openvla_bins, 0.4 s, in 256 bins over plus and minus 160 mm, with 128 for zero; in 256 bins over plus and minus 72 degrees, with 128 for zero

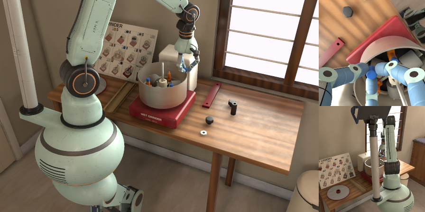R 112 -161 1379, 2 80 60, -99 -6 11, 12, tips 0 -15 145, 12 7 145, -12 7 145. Base. Camera 979, -2 -79 -61

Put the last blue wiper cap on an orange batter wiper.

92 87 174 127 108 113 0 128 128 128 128 128 128 128 128 128 128 128 128
